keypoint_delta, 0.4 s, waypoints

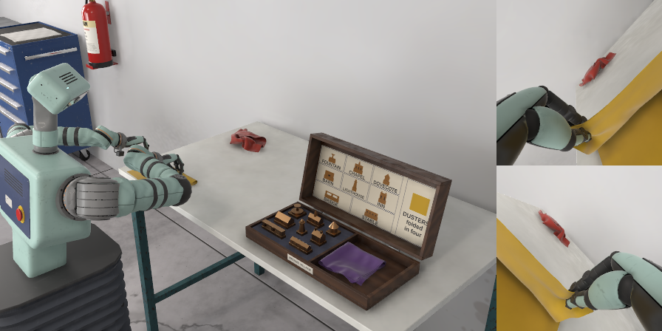R -279 895 1813, 32 90 29, 68 -44 59, 0, tips 12 37 105, 19 41 105, 4 42 107. L -423 895 1979, 32 90 28, -68 43 -59, 0, tips 11 -39 103, 19 -43 106, 4 -41 107. Base. Camera 953, -1 43 90, 100 3 0

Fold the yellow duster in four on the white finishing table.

R468524472520488515518484514t504530485i496481489m500488493 L467523472520488518518484516t504476487i497520490m500512494 B500500500
